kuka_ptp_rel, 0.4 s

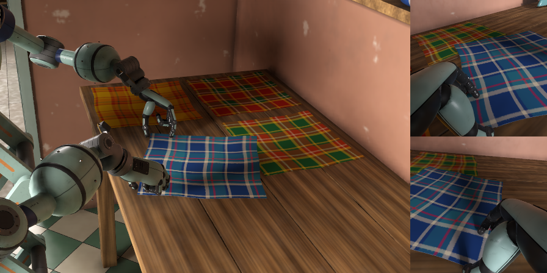R joints 5 59 -34 133 16 -60 89, 438 -214 14, 16 43 -89, 94 -33 1, 38, tips 16 10 124, 15 81 125, 6 44 74, -10 40 66. L joints 41 37 -57 103 50 -52 44, 536 52 14, -14 -43 -89, -95 31 0, 36, tips 16 -11 124, 15 -81 125, 6 -44 74, -10 -40 66. Torso joints 385. Camera 178 -1260 742, 31 82 -48, 94 -34 4

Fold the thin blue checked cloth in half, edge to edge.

R: PTP_REL {A1 0.56, A2 -0.05, A3 0.04, A4 -0.67, A5 0.66, A6 0.29, A7 -0.47}
R: GRIP(28.3)
R: SET_thumb({thumb_x 0.2, thumb_y 2.6, thumb_z 0.1})
R: SET_index({index_x 0.1, index_y -5.1, index_z 0.0})
L: PTP_REL {A1 0.50, A2 -0.54, A3 -0.04, A4 -1.05, A5 0.44, A6 0.06, A7 -0.56}
L: GRIP(27.1)
L: SET_thumb({thumb_x -0.2, thumb_y -2.9, thumb_z 0.1})
L: SET_index({index_x -0.1, index_y 5.2, index_z 0.0})
